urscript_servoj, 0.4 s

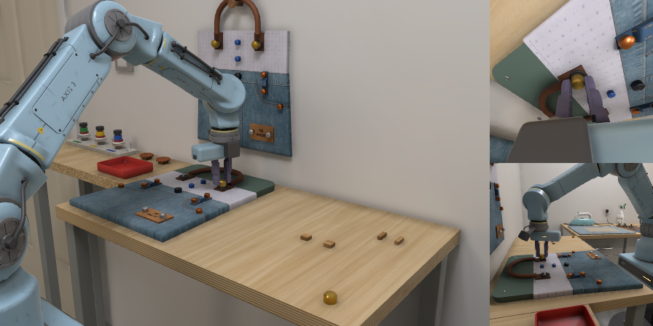R joints -22 47 -25 80 3 68 82, 655 86 43, 0 0 -100, -95 30 0, 18. Torso joints 461. Camera -172 -667 393, 74 62 -27, 64 -77 -1
servoj([-0.3922, 0.8143, -0.4350, 1.3940, 0.0464, 1.1858, 1.4345])
rq_move(190)
set_torso([0.461])

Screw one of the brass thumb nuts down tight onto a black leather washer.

servoj([-0.5103, 0.8551, -0.6648, 1.4261, 0.2227, 1.2361, 2.1625])
rq_move(255)
